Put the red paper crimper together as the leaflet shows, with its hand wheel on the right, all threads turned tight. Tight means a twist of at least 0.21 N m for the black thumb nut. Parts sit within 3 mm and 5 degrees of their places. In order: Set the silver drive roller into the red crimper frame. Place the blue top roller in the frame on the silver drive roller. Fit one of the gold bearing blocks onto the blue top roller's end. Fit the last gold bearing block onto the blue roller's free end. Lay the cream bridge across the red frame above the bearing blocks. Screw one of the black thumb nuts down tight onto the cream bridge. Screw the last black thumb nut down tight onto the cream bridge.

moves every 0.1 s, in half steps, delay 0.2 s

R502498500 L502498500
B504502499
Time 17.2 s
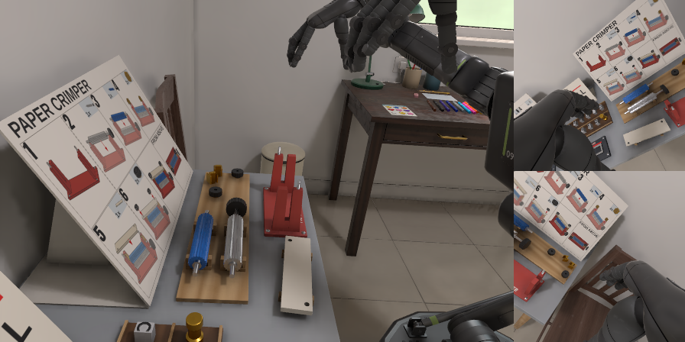C526 R539538461500600500400500494096t515488623i521606624m504606625r487607622l472604602e591521530 L547518367500600500600500506096t515512623i521394624m504394625r487393622l472396602e615510315

B513508497
B527516493
B539523490
B548528488
B552531487
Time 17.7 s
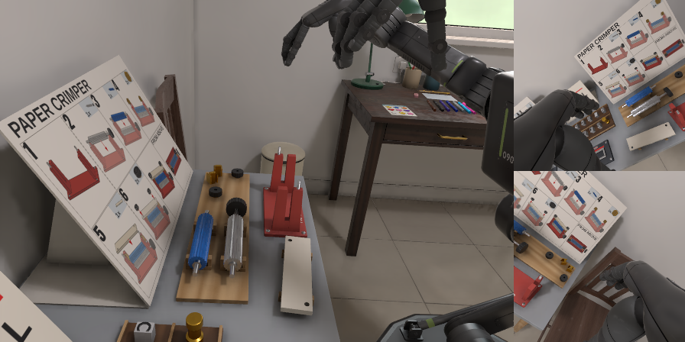C526 R534537459500600500400500495096t515488623i521606624m504606625r487607622l472604602e587521527 L541518365500600500600500505096t515512623i521394624m504394625r487393622l472396602e609510312

B552531487
B547528488
B539523490
B528516493
B514508496
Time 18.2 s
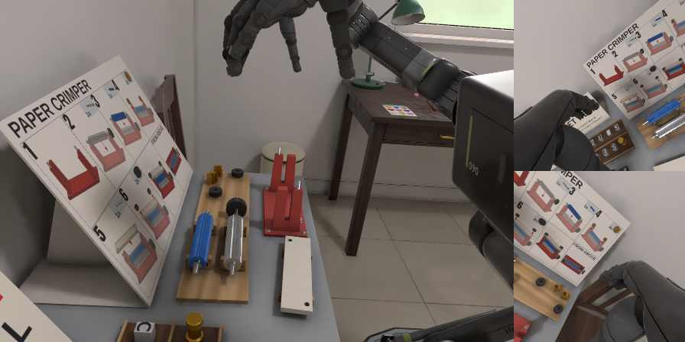C526 R509538448501600500400501500096t515488623i521606624m504606625r487607622l472604602e567521515 L511519353501600500600499500096t515512623i521394624m504394625r487393622l472396602e579510299

hold
hold
hold
L496502498
hold
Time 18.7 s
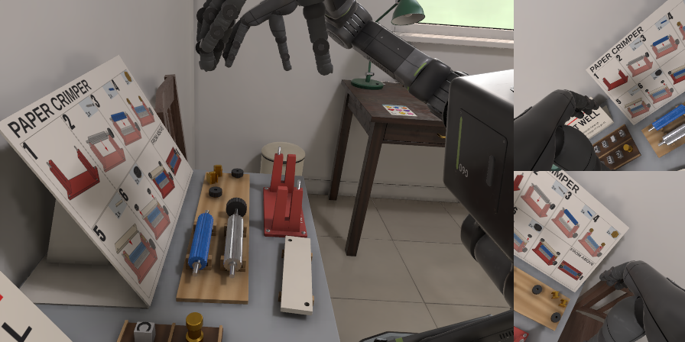C526 R506537447500600500400500501096t515488623i521606624m504606625r487607622l472604602e562521512 L507518352500600500600500499096t515512623i521394624m504394625r487393622l472396602e571509296

hold
hold
hold
hold
hold
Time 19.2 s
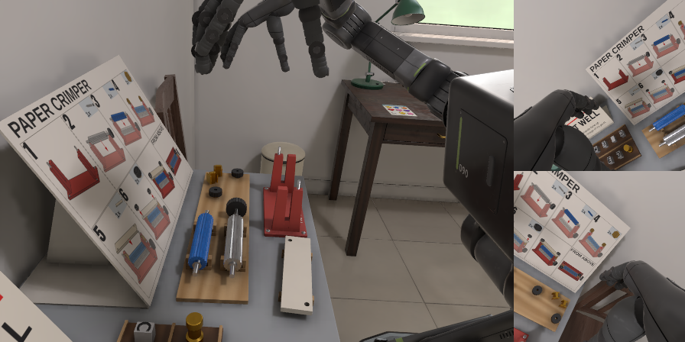C526 R504538446500600500400500501096t515488623i521606624m504606625r487607622l472604602e561521511 L506519352500600500600500499096t515512623i521394624m504394625r487393622l472396602e570510296

hold
hold
Ri501500500r500487501l500497502
Ri502500500m501500500r500460494l502476507
Rm502500500r502439468l506444494
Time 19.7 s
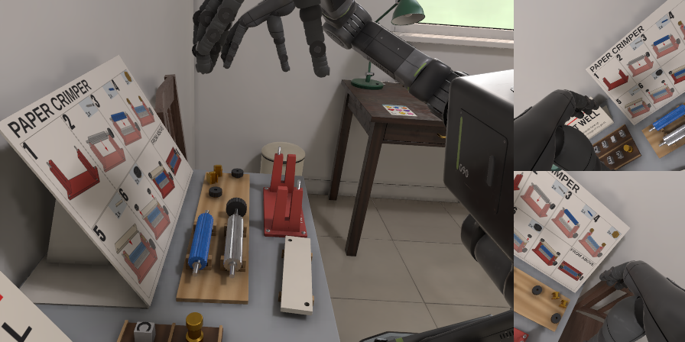C526 R504538446500600500400500501096t515488623i521606624m504606625r487606622l472604602e561521511 L506519352500600500600500499096t515512623i521394624m504394625r487393622l472396602e570510296

Ri502500500m502500500r503449451l507439465
Rr502475452l504461454
Rr501495473l502490464
Rl500500488
Rl501500497
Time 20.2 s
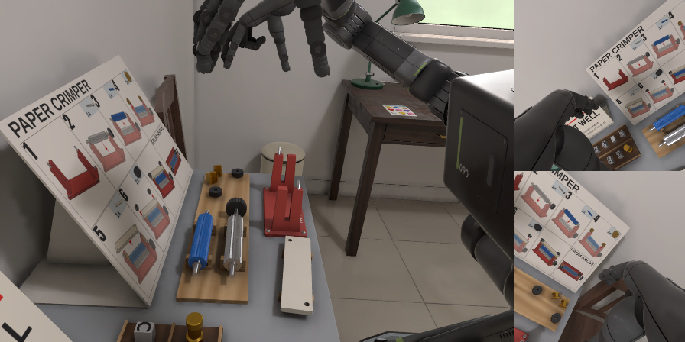C526 R505538446500600500400500501096t515488623i524605624m506606625r490540571l478537569e561521511 L506518352500600500600500499096t515512623i521394624m504394625r487393622l472396602e570510296

Rl501500498 Lm500503500
Rl500501497 Li498500500m500520498r500513502l500503502
Li496500500m500547483r500546492l502524507
Li495500500m502556459r502561468l506556494
Lm502540454r503550450l507561465
Li498500500m502516467r502522454l505538452
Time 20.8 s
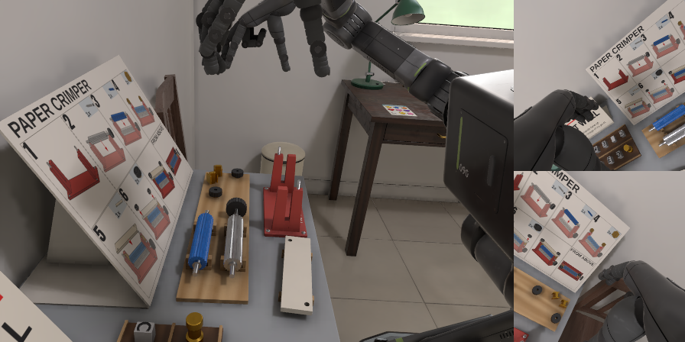C526 R505538446500600500400500501096t515488623i524605624m506606625r490540566l478539560e561521511 L506518352500600500600500499092t515512623i519394624m504417622r487411623l472402606e570510296

Lr501505475
Lm500500496r500500491
Rt500501500i500497501m500499500 Lt500499500i500501500r500500497l500499496
R502512476500500502500t500506501i500490501m500493500 Lt500494501i500507501m500500499
R500534444500500506500t500512501i500486501m500488500 Lt500488501i500511501
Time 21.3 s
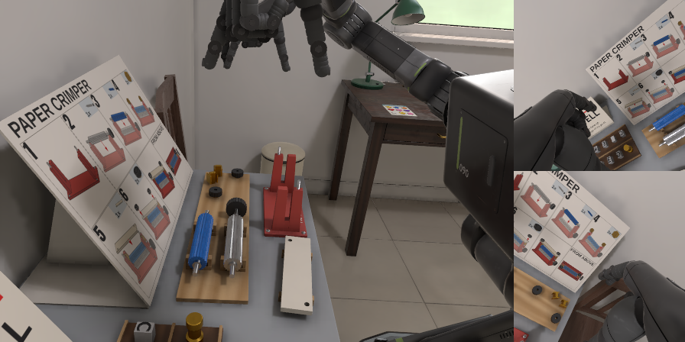C526 R505538446500600500400500501096t515488623i524605624m506606625r490540566l478539560e561521511 L506518352500600500600500499072t515512623i516395624m506456575r490460568l479461562e570510296

R500552414500498508500t500514501i500488500m500488500 Lt500485501i500514501
R498560402500498510500t500512500i500490500m500488500 Lt500487500i500514500
R498562400500498510500t500511500i500489500m500488500 Lt500488500i500513500
R498562400500500512500t500513500i500489500m500488500 Lt499486500i499513500
R500560402498500512500t500513500i500489500m500488500 Lt500486500i500513500
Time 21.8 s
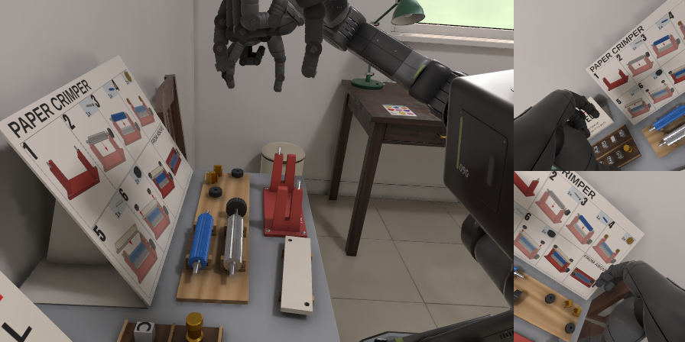C526 R504546433496600500400496500073t515503624i524589626m506592625r490540566l478539560e555522505 L506518352500600500600500499048t515497624i516411625m506456574r490460566l478461560e570510296

R500562400498498512500t500511500i500495500m500489500 Lt500489500i500511500
R498562402498498510500t500503500i500495500m500495500 Lt500491500i500505500
R498562402500498510500t500502500m500496500 Lt500499500i500504500
R498562402500500510500m500499500 Lt500498500
R498562402500498512500t500507499i500496499m500496499r500500498l501500499 Lt500499499i500504499l501500499
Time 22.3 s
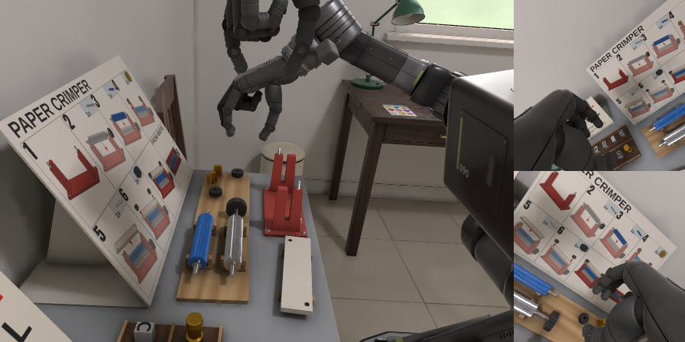C526 R502562409487599500401487499042t515518624i524576626m506575625r490540566l478539560e545526487 L506518352500600500600500499022t515479624i515428625m506456574r490460566l478461560e570510296

R498562408498498512500t500502500i500499500m500499500r500500499l501500500 Lt500501500i499500500
R500566416498498510500r500500501 Lt500498500i500502500
R500562442r500500501 Lt501492499i501507499m500500498r500499498l500500499
R500554470 Lt500500501i500500501m500500499r500500499
R500534492 Lt500501500i500498500m500500501r500499500l500501500
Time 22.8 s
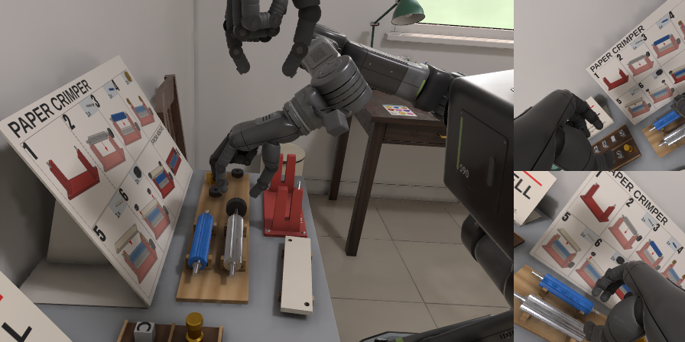C526 R501577385479598500402479498036t515521624i524573625m506573625r490540565l479539560e538532466 L506519351500600500600500499020t515478624i515430625m506456574r490460566l479461559e570510296

Li499496501r500500501l500500501
R502500502500500502500 Lm500500501
hold
hold
hold
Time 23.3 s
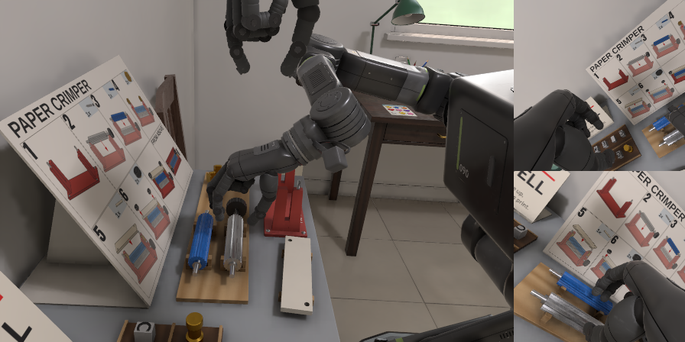C526 R500585381478597500403478498037t515521624i524573626m506573625r490540566l479539560e537536462 L506518352500600500600500499018t515477624i515430626m506456574r490460566l478461560e570510296

hold
R504494504 L504496504
hold
L504494504
L504496504
hold
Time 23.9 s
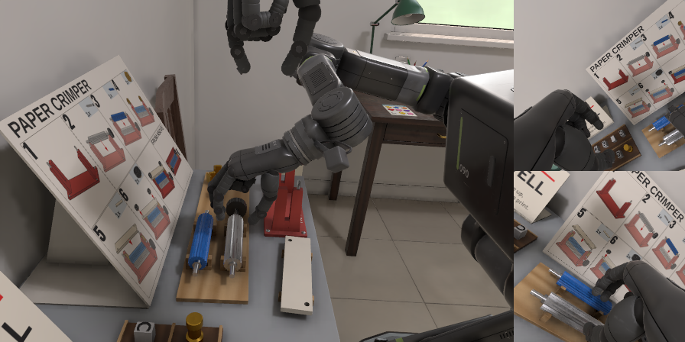C526 R501585381477597500403477498037t515521624i524573626m506573625r490540566l479539560e537536462 L507518352500600500600500499018t515477624i515430626m506457574r490460566l478461560e570510296

hold
R502514502
R502532502
R502544502
R500540500
R502534500
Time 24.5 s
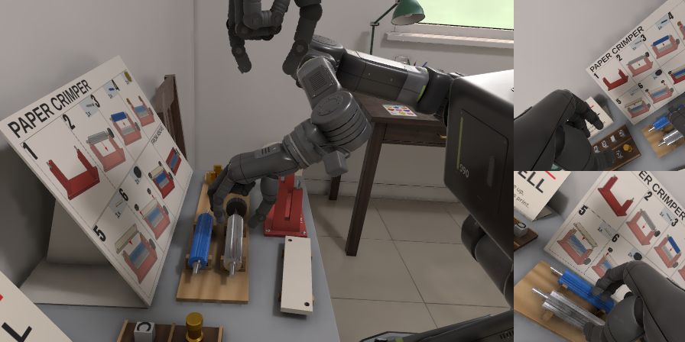C526 R501588381477597500403477498037t515521624i524573626m506573625r490540566l479539560e537537461 L507518352500600500600500499018t515477624i515430626m506457574r490460566l478461560e570509296

R502530502
R502516502
R502506502
hold
hold
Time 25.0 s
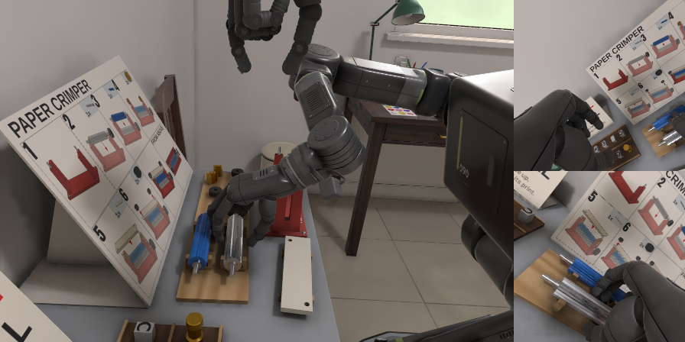C526 R500596381477597500403477498037t515521624i524573626m506573625r490540566l479539560e536542461 L507518352500600500600500499018t515477624i515430626m506457574r490460566l478461560e570509296

Rt500506500i500493500m500494500
Rt500511500i500488500m500489500
Rt500504499i500498499m500498499
Rt501510497i499496498m500497498r500500498l500500498
Rt502518494i498492497m500493496r500500497l500500497
Rt502523493i498488497m500490496r500500497
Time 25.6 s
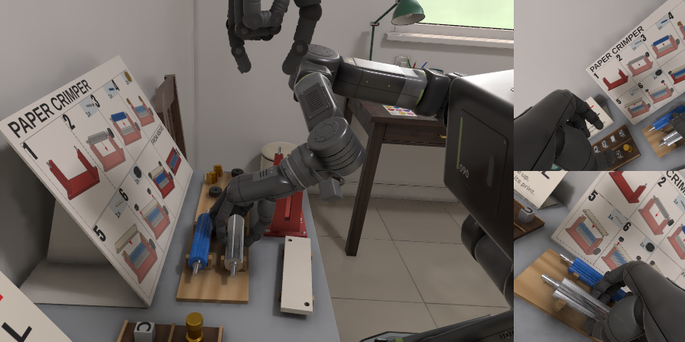C526 R500596381477597500403477498025t515526625i524567626m506567626r490540566l479539560e536542461 L507518352500600500600500499018t515477624i515430626m506457574r490460566l478461560e570509296

R502478502t502521493r500500497l501500497
R502444502t502522493i499488496m500489496r500500497
R502408506i499487497l501501498
R508384510r500500497l500501498
R518384528500500498500i498488497l500500498
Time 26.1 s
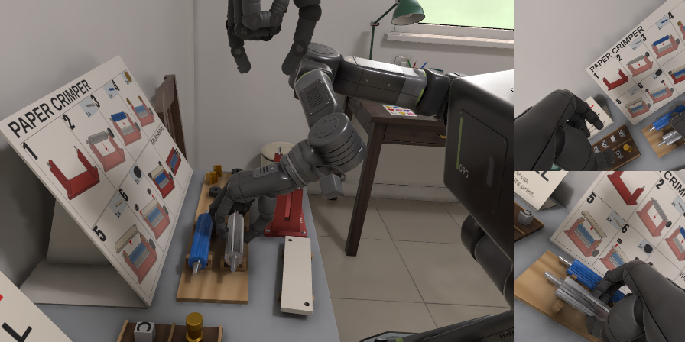C526 R500593381477597500403477498022t515529623i523567625m506567624r490540562l479539556e537540461 L507518352500600500600500499018t515477624i515430626m506457574r490460566l478461560e570509296

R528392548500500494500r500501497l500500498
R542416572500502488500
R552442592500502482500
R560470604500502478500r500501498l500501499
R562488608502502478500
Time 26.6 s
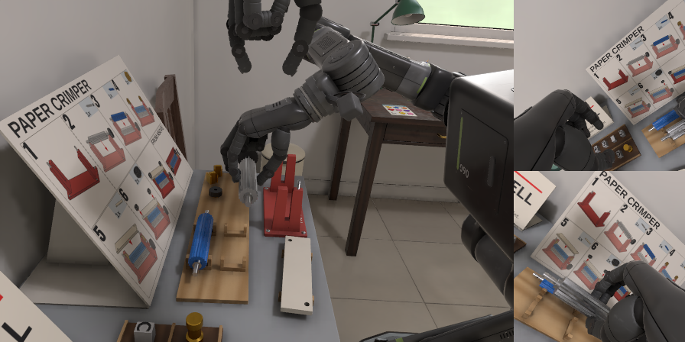C526 R505568389481598500402481498022t515529624i523566625m507566624r490541558l479540553e540526470 L507518352500600500600500499018t515477624i515430626m506457574r490460566l478461560e570509296

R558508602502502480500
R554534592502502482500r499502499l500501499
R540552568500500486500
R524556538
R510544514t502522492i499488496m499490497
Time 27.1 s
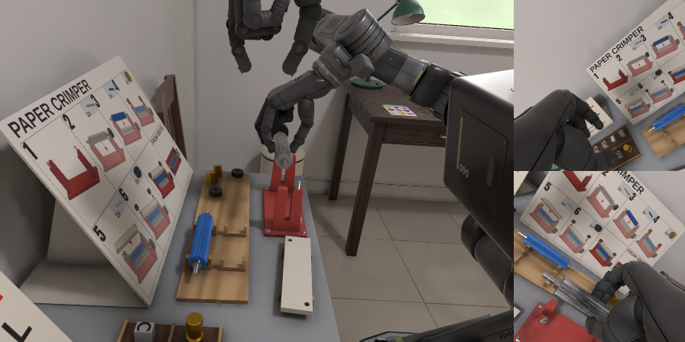C526 R520567413497600500400497500022t515529624i523566625m507566624r490542556l478541552e547527492 L507518352500600500600500499018t515477624i515430626m506457574r490460566l478461560e570509296

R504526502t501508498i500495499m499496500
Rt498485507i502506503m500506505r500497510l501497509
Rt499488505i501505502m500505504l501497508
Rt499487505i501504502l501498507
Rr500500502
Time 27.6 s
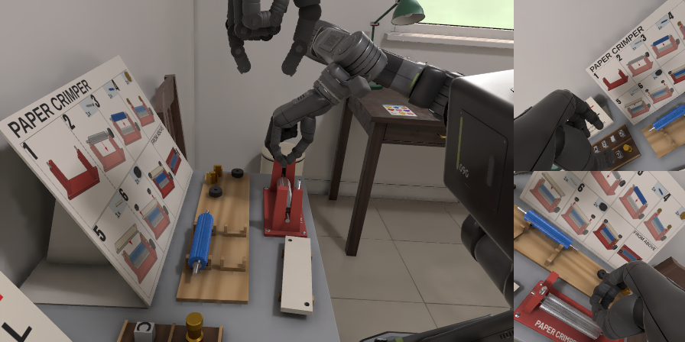C526 R523576418500600500400500500000t516546620i523557624m506556622r490542558l478541553e547532497 L507518352500600500600500499018t515477624i515430626m506457574r490460566l478461560e570510296

R502518502t500497501r500500501
R504544500
R506560500
R506556500
R506538502
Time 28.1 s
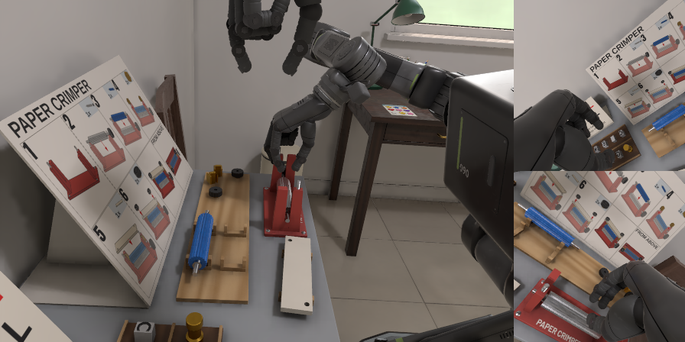C526 R523580418500600500400500500013t515533625i524561626m506560625r490540566l479539560e547534497 L507518352500600500600500499018t515477624i515430626m506457574r490460566l478461560e570509296

R504516502
hold
hold
hold
R502500500
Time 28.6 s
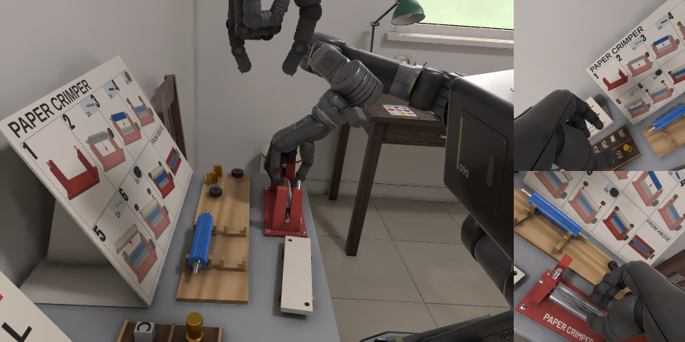C526 R524588418500600500400500500013t515533625i524561626m506560625r490540566l479539560e546539497 L507518352500600500600500499018t515477624i515430626m506457574r490460566l478461560e570509296

R502504500
R502508502
R500510502
R500512502
R502510500
R504508500
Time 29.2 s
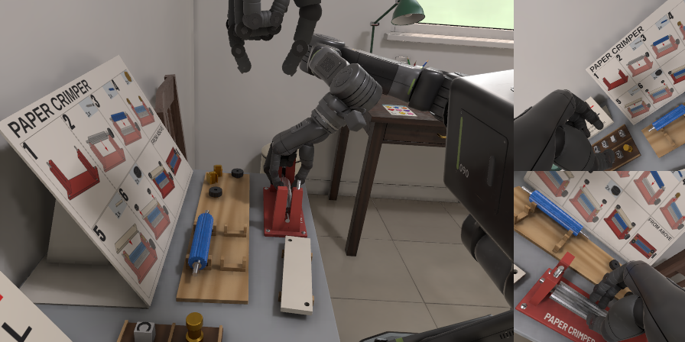C526 R524590418500600500400500500013t515533625i524561626m506560625r490540566l479539560e546539497 L507518352500600500600500499018t515477624i515430626m506457574r490460566l478461560e570509296

Rm501499500
R502498502500500500500m501498500
R504496502i500498500m501497500
Ri500498499m500497499
R504498500i499498499m500497499
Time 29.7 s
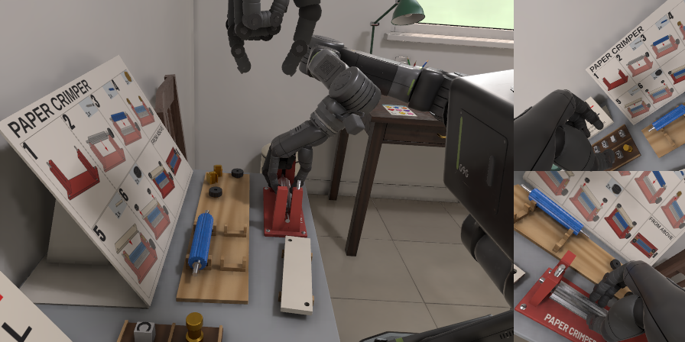C526 R523591418499600500400499500014t515533625i524562626m507563626r490540566l479539560e545540497 L507518352500600500600500499018t515477624i515430626m506457574r490460566l478461560e570509296

Ri499498499m499496499
Rm499496499
R504496500t500498500i500501500m499498499 L504498500500502500500
R504472500t500492500i500507500m500505498 L514504496500512500500
R498442496t500488500i500513500m500511498 L524512492500526500500
R478424476m500512500 L534518488500538500500
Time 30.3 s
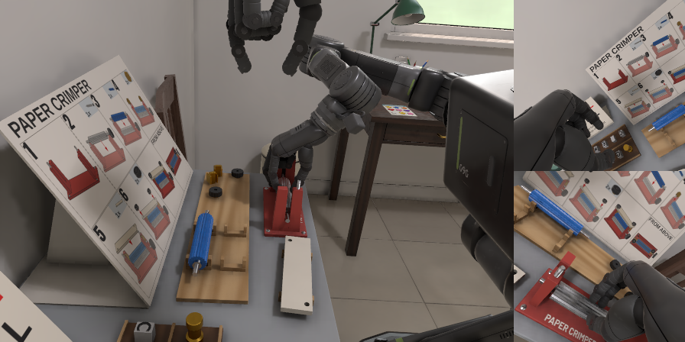C526 R523591417500600500400500500015t515532625i523561625m506562626r490540566l479539560e545540497 L507518352500600500600500499018t515477624i515430626m506457574r490460566l478461560e570510296

R456430452500498500500m500507501 L536522484500542500500
R436454432 L536522484500542500500
R424478422t500499500 L534522484500542500500
R420494418 L536520488500542500500
R420498416 L538522486500542500500
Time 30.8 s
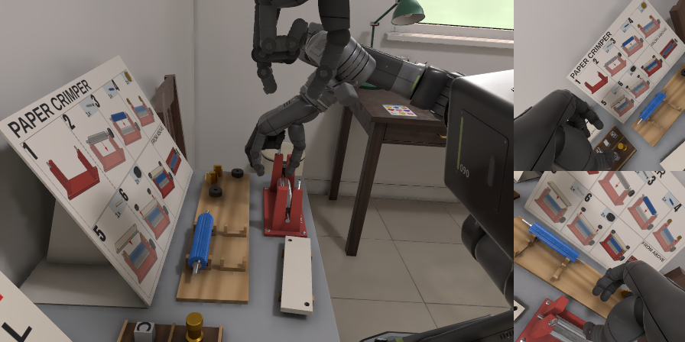C526 R514577408500600500400500499038t515521625i523574625m506573625r490540566l479539560e544533490 L514523348500600500595500468018t515477624i515430626m506457574r490460566l478461560e574517288

R420498418 L538522488500542500500e526530472
R420500418498498502500 L538520486500544500500
R428514426 L538520488500542500500
R436530434 L536520488500542500500
R458544458 L532518490500538500500
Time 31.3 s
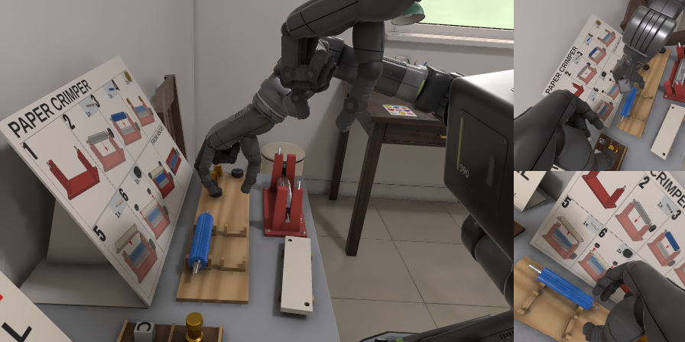C526 R494577388501600500400501498038t515521625i523574625m506573625r490540566l479539560e538534468 L523529344500600500577500437018t515477624i515430626m506457574r490460566l478461560e580525280

R480544480 L528514490500532498500
R496532498 L520508496500520498500
hold
hold
hold
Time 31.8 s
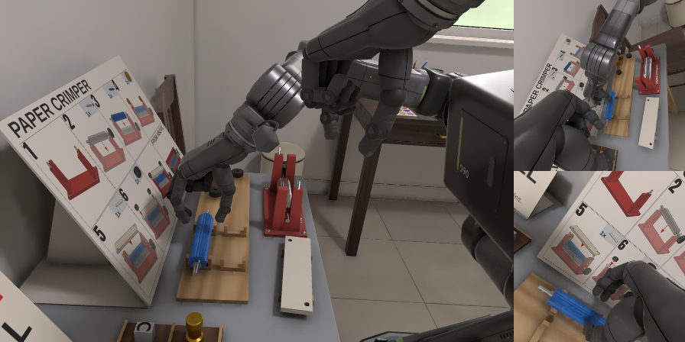C526 R487585380500600500400500498038t515521625i523574625m506573625r490540566l479539560e537539457 L529533342500600500559500419018t515477624i515430626m506457574r490460566l478461560e583531277

R502516500
R502532500
R502542500
R502538500
R502536502
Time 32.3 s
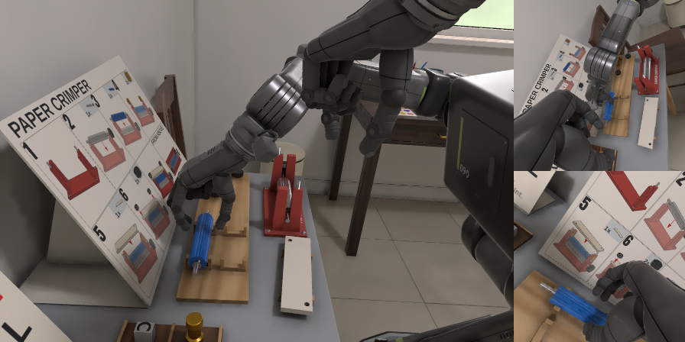C526 R487590380500600499400500498038t515521625i523574625m506573625r490540566l479539560e536541457 L529533342500600500559500419018t515477624i515430626m506457574r490460566l478461560e583531277

R502528502
R502516502
hold
hold
hold
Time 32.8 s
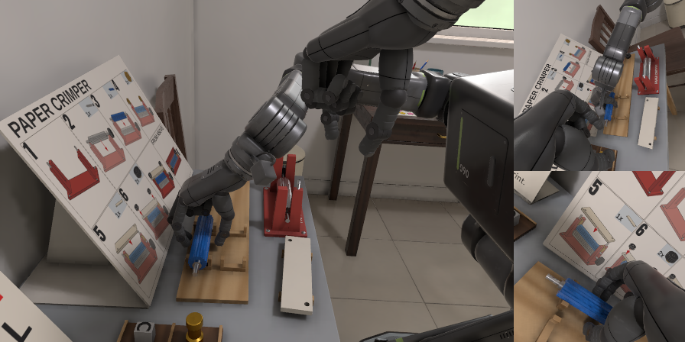C526 R487597380500600499400500498038t515521625i523574625m506573625r490540566l479539560e536545457 L529533342500600500559500419018t515477624i515430626m506457574r490460566l478461560e583531277

Rt500506500i500495500m500494500
Rt500512500i500489500m500489500
Ri500489500m500489500
Rt500501499i500501500m500500499
R502498502t501508497i499499499m500498498r500500498l500501498
Rt502517494i499495498m500494496r500500497l501500497
Rt502520493i499492497m499491496l501500497
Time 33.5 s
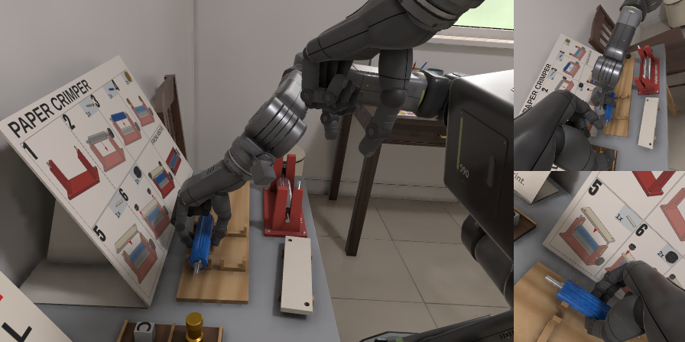C526 R487597380500600499400500498025t515527625i524567626m506567626r490540566l479539560e536545457 L529533342500600500559500419018t515477624i515430626m506457574r490460566l478461560e583531277

Rt501517494i499491497m499490496r500500497l501500497
R502478502t501519494i499489497m499488496r500500497
R502446504l500500498
R508412510500500500500t502519494r500500497l500500498
R520392520
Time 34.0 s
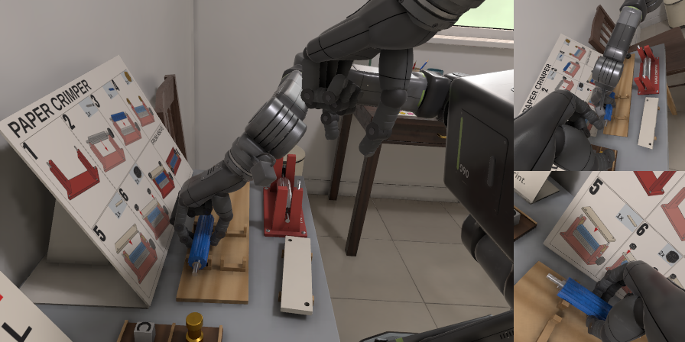C526 R487597380500600499400500498022t515530623i523567625m506567625r490540562l479539555e536545457 L529533342500600500559500419018t515477624i515430626m506457574r490460566l478461560e583531277

R540396538t502520494i499491498r500501497l500501498
R560416560
R574446578
R584470588500502500500i499490497m500490496r500501499l500501499
R588488590
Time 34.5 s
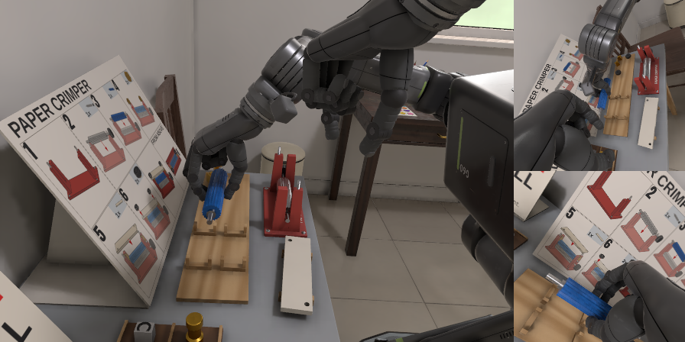C526 R493575386500600499400500498022t515529624i523567625m506566625r490540558l478540553e538533465 L529533341500600500559500419018t515477624i515430626m506457574r490460566l478461560e583531277

R590496592500502498500
R588500590t501520493r500501499l500501499
R586504588
R570516570
R544532544r499501499
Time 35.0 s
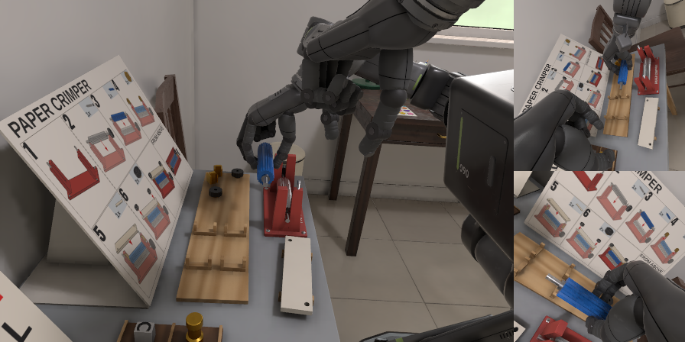C526 R513571407499600499400499499022t515529624i523566625m506566625r490541557l478541552e543530487 L529533342500600500559500419018t515477624i515430626m506457574r490460566l478461560e583531277

R520534520
R508522506
hold
hold
hold
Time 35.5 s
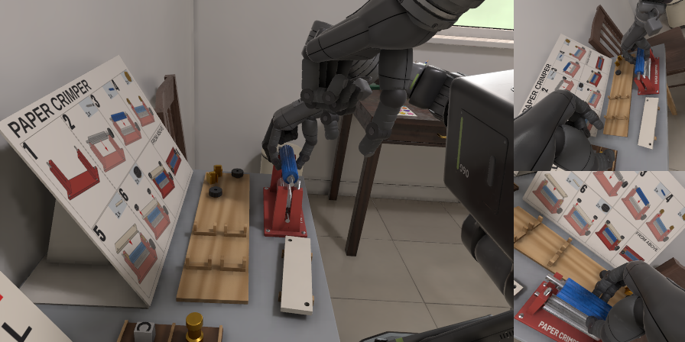C526 R523577416500600499400500499022t515529624i523566625m506566625r490543556l478542551e547533496 L528533342500600500559500419018t515477624i515430626m506457574r490460566l478461560e583531277

hold
R500502502
R500508502498500500500
R502510502
R502510502
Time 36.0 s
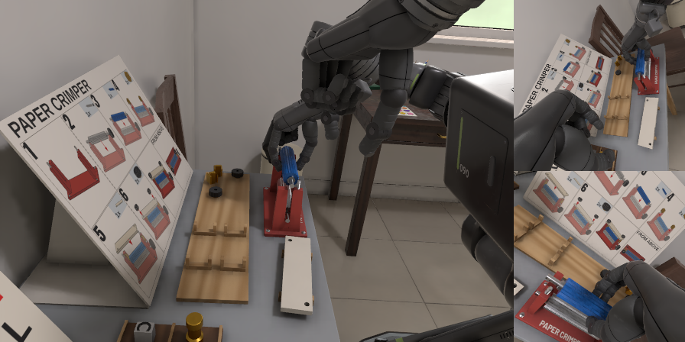C526 R523578416500600499400500499022t515529624i523566625m506566625r489543556l478542551e547533496 L529533342500600500559500419018t515477624i515430626m506457574r490460566l478461560e583531277

R502508502
R502510502
R502510502
R502512502
R502512502
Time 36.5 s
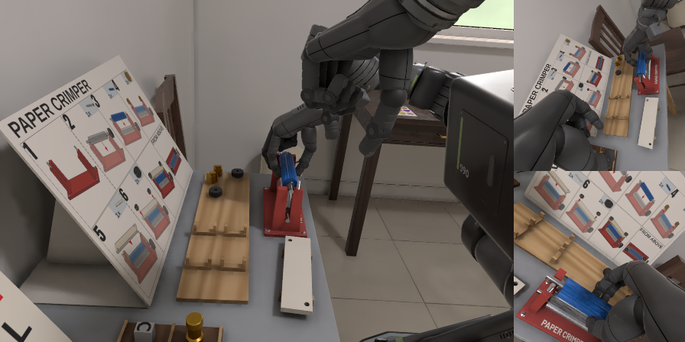C526 R523581416500600499400500499022t515529624i523566625m506566625r489543556l478542551e546535497 L529533342500600500559500419018t515477624i515430626m506457574r490460566l478461560e583531277

R502510502
R502510502
R502510502
R502510502
R502510502
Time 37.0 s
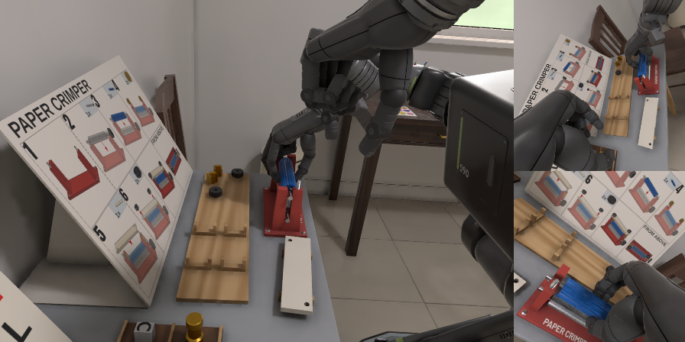C526 R523584416500600499400500499022t515529624i523566625m506566625r489543556l478542551e546537497 L529533342500600500559500419018t515477624i515430626m506457574r490460566l478461560e583531277

R502510502
R502510502
R502510502
R502510502
R502508502
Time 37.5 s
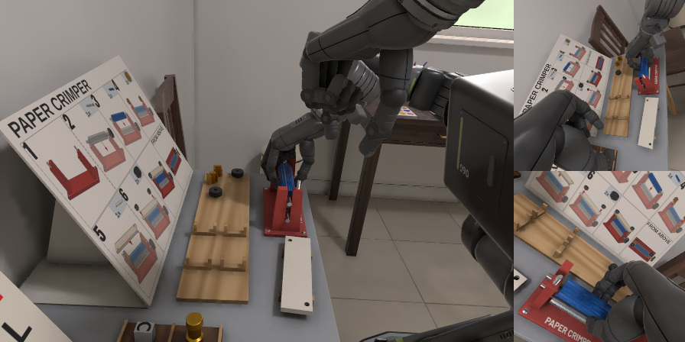C526 R523587416500600499400500499022t515529624i523566625m506566625r489543556l478542551e546538497 L529533342500600500559500419018t515477624i515430626m506457574r490460566l478461560e583531277

R502504502
hold
hold
Rt500514496i499493498m500493497 L486514538500490500500
Rt500504499i500498499m500498499 L472530576500478500500
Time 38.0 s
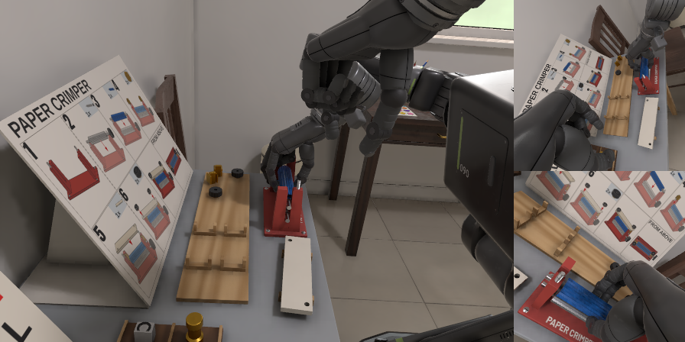C526 R523589416500600499400500499022t515529624i523566625m506566625r489543556l478542551e546539497 L529533342500600500559500419018t515477624i515430626m506457574r490460566l478461560e583531277

Rt500499500i500501500m500501500 L462542602500472500500e450478534
R502496502t500499500i500501500m500501500 L460542606500470502500e448472540
R502468502t500498500i500502500m500502500 L460542604500468502500e444472546
R502436506t500498500i500502500m500502500 L460540604500468502500e438470556
R504412530t500493500i500506500m500506500r500499502l500499501 L460542604500468502500e434470566
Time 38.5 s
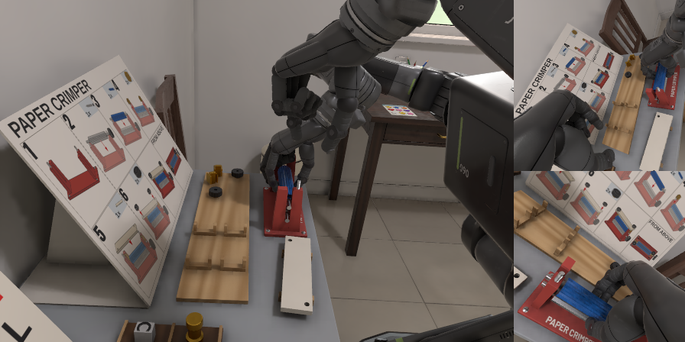C526 R523589416500600499400500499026t515527624i523568625m506568625r489543556l478542551e546539497 L521541360501600500573500432018t515477624i515430626m506457574r490460566l478461560e575528282

R506414560t500487500i500512500m500511500r500499504l501498504 L462542604500470502500e434468576
R508432590t500485500i500513500m500513500l501497504 L462542606500470502500
R508454608r500499506l501499505 L460540606500470502500
R508470618 L460542604500468500500
R509472620502500500500r500500504l501500503 L458544604500468500500
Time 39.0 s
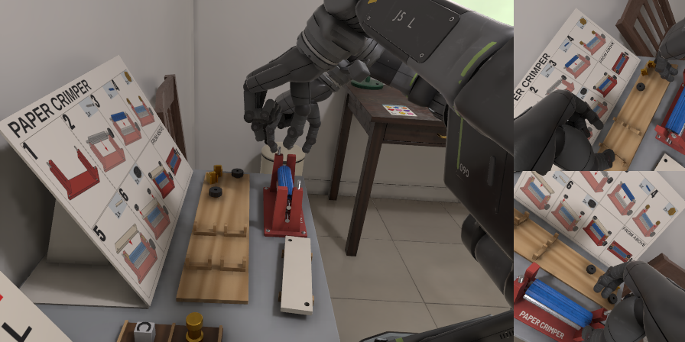C526 R524571428500600498400500499052t515514624i523581625m507581625r490541560l478539555e553532506 L511552385500600500588500452018t515477624i515430626m506457574r490460566l478461560e560520298

R509472620r500500502l500500502 L458542602502468502500e448488612
R508472618r500500502l500500502 L460542602502468502500e454494616
R510472618 L460540600500468502500e461500624
R510472616 L462540600500470502500e467508628
R508472616502502500500r500499501 L460544600500470502500e475514632
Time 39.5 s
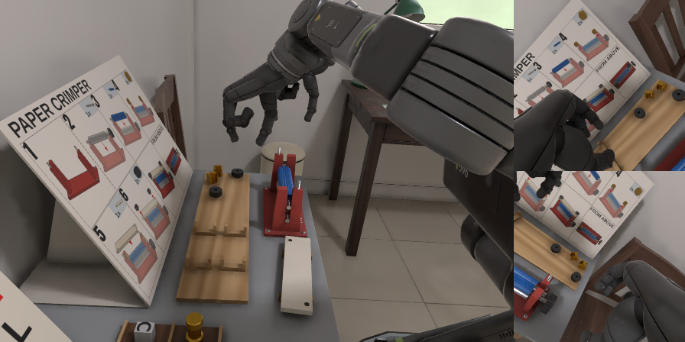C526 R526565457500600499400500499058t515510624i523583625m507583625r490541565l478539559e575537528 L501563411501600500597499477018t515477624i515430626m506457574r490460566l478461560e546517324

R506472612 L460542600502470502500e481526632
R508476598 L458542600502470502500e483552640
R508482582 L460544598500470500500e489578640
R504486548 L464544586500472500500
L474544568500476502500e512562610
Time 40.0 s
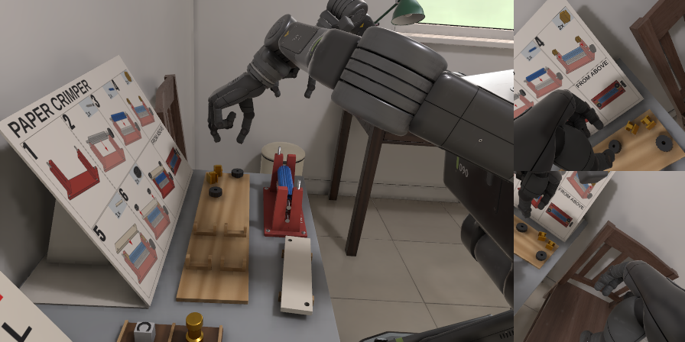C526 R528560484500600499400500500058t515510624i523583625m507583625r490540566l478539559e597543539 L491573435500600500600500502018t515477624i515430626m506457574r490460566l478461560e541522356

L484544540502486502500e508552570
L492542518502494502500e502544534
L496528502
hold
hold
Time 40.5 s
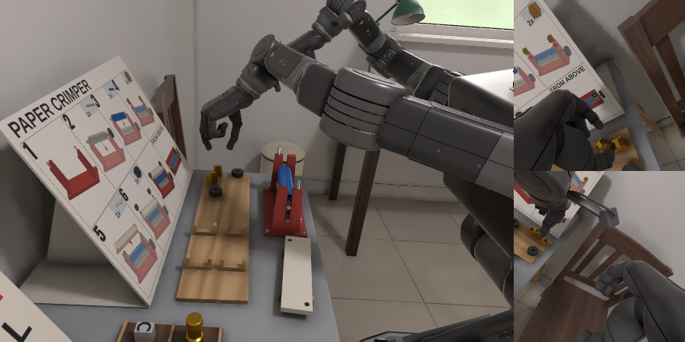C526 R528558488500600500400500500058t515510624i523583625m507583625r490540566l478539559e601544540 L486584448500600500599500516018t515477624i515430626m506457574r490460566l478461560e542537378

hold
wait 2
R502496494 L502496494
L502496492
R502496494
hold
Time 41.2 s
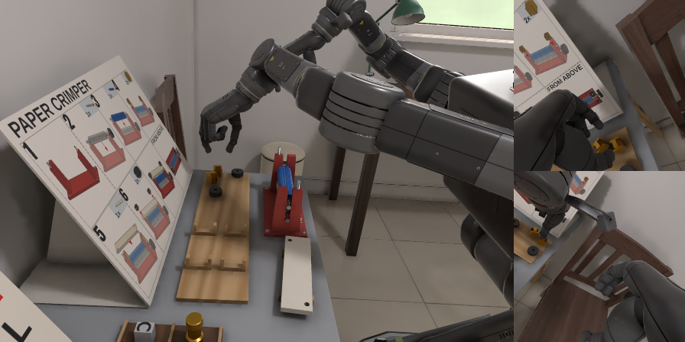C526 R528558488500600500400500500058t515510624i523583625m507583625r490540566l478539559e601544540 L486585448500600500599500516018t515477624i515430626m506457574r490460566l478461560e541538378

hold
L504516500
R502498498 L504532500
L504544500
L502540498
